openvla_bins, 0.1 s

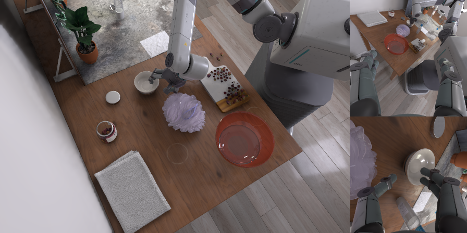R -62 -131 1014, -54 14 83, -74 -55 -39, 49, tips 0 -34 145, 12 33 147, -12 32 147. L 576 45 624, -76 -17 63, 31 -94 12, 126, tips 0 75 145, 12 -74 147, -12 -74 147. Camera 950, 6 -41 -91

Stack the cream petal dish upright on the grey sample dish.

137 127 115 128 128 128 121 128 128 128 128 128 128 128 128 128 128 128 128 128 128 128 255 128 128 128 128 128 128 128 128 128
